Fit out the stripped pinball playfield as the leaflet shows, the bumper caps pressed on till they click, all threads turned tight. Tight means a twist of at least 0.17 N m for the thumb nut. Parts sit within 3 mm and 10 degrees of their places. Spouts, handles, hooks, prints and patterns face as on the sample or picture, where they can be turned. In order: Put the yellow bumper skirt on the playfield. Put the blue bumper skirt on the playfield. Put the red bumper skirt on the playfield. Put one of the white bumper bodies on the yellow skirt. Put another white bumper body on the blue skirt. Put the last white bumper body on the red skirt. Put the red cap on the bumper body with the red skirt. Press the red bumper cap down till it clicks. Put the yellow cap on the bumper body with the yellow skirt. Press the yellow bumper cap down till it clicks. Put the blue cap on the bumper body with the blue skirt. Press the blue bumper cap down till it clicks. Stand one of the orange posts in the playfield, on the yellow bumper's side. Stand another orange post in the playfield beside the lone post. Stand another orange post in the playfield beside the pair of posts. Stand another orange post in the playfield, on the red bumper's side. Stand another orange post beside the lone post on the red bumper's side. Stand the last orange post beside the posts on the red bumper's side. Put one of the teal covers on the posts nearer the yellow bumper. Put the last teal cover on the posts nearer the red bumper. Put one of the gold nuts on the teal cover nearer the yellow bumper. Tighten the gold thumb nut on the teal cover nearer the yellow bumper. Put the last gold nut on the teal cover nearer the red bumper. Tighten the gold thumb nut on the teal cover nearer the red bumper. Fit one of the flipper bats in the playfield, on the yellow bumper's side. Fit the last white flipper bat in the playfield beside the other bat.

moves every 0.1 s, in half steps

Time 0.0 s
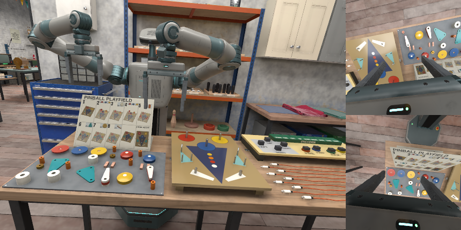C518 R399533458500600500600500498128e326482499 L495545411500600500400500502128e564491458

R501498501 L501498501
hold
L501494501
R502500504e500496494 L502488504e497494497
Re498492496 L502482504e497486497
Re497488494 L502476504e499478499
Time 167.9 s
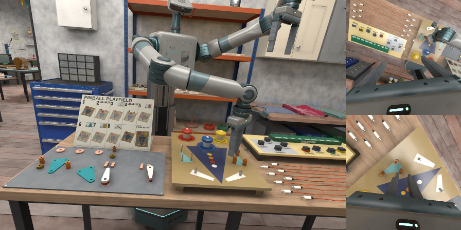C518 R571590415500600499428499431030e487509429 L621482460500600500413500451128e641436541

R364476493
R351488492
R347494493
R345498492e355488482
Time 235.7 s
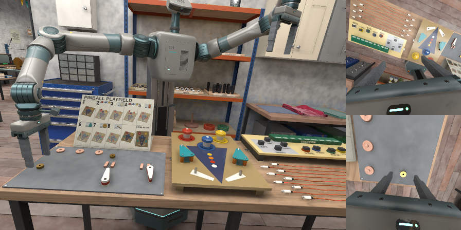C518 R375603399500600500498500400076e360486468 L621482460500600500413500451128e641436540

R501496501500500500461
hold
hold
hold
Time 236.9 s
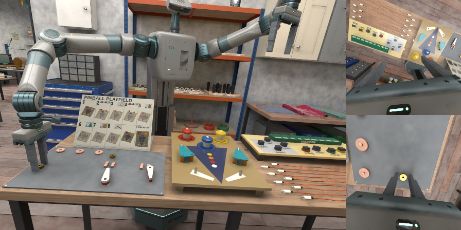C518 R375611399500600500498500400037e362490465 L620482460500600500413500451128e641436540

hold
hold
hold
R501498501500500500463
hold
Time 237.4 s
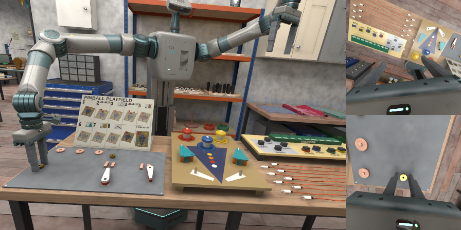C518 R375612399500600500498500400034e362490464 L621482460500600500413500451128e641436540

hold
hold
R500486503500498500500
R500466503500494500500
R506440503500488500500
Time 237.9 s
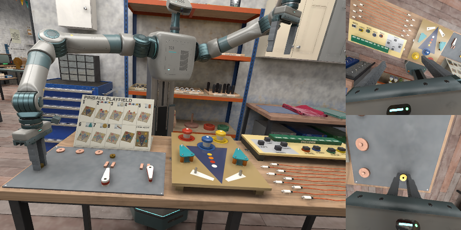C518 R375610399500600500499500400023e362489465 L620482460500600500413500451128e641436540

R514414505500478500500
R533400508500468500500
R552394512500460500500
R576404515500456500500
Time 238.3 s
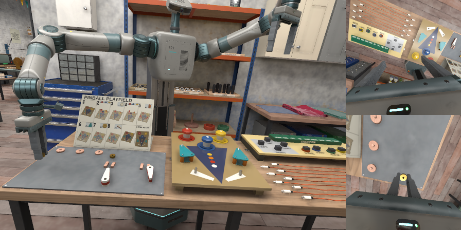C518 R378599400500600500511500401023e358484470 L620482460500600500413500451128e641436540

R596418516500454500500
R614436520501454501500
R629452522500452500500
R640468524500450500500
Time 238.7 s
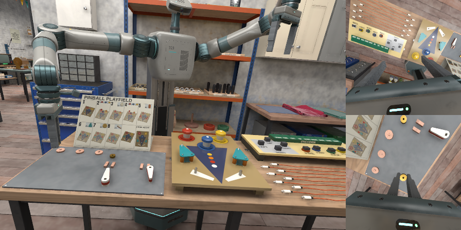C518 R395586402500600500537500407023e358483471 L621482460500600500413500451128e641436540

R647480525500448500500
R651488526500448500500
R653494525500448500500
R654496526501448499500
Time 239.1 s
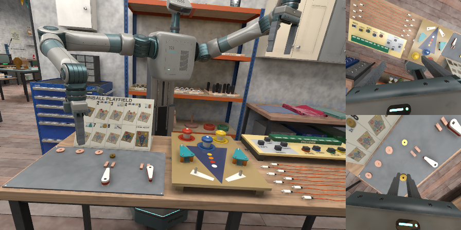C518 R417584406499600500561500421023e362486464 L621482460500600500413500451128e641436540

R654498526501448499500e559532426
R654496526501448499500
R654496526500448500500
R654496526500446500500
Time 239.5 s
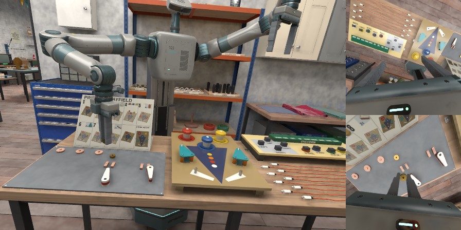C518 R441584410500600500581501441022e372492453 L620482460500600500413500451128e641436540

R654498526499448499500
R654498526499448499500
R653498528499448499500
R653496528500446500500e616530422
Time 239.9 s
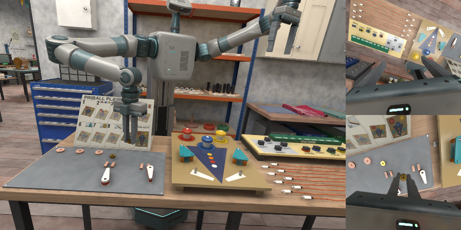C518 R465584414500600500594500466022e386498441 L621482460500600500413500451128e641436540

R653496528500446500500
R653496525500446500500
R653496525500448500500
R654496526499448499500
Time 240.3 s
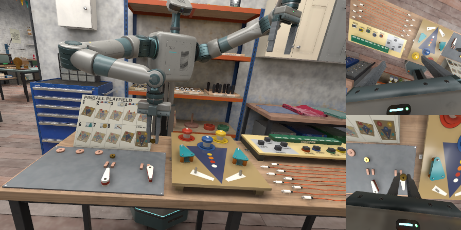C518 R488584417499600500600501494022e406502430 L621482460500600500413500451128e641436540

R654498526499448499500
R653498528499448499500
R653498528499448499500e653510466
R653498528499448499500
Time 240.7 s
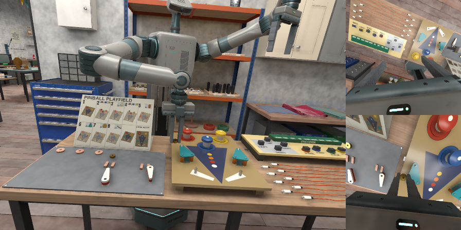C518 R512584421500600500598500522022e428505423 L621482460500600500413500451128e641436540

R653496525499446499500
R653498525500446500500
R653496525500446500500
R651496526501448499500
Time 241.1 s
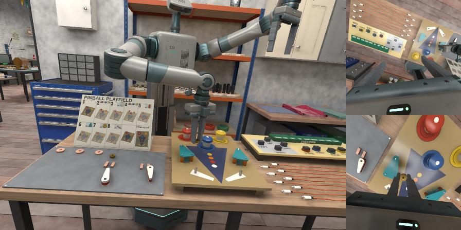C518 R536584425499600500587501549022e452506421 L621482460500600500413500451128e641436540

R651496526500448497500
R649498527500448497500
R647498525499450499500
R640500524499452499500
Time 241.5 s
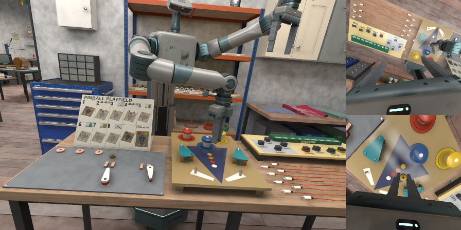C518 R559584429500600501570500571022e475506424 L621482460500600500413500451128e642436540

R633500523497454497500
R621504521497456497500
R610508519497460497500
R584514514499470499500
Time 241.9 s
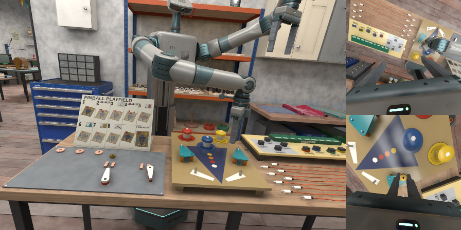C518 R577585432500600500554500584022e494505431 L621482460500600500413500451128e642436540

R553520510499480499500
R524522506
R509516502
R500510500
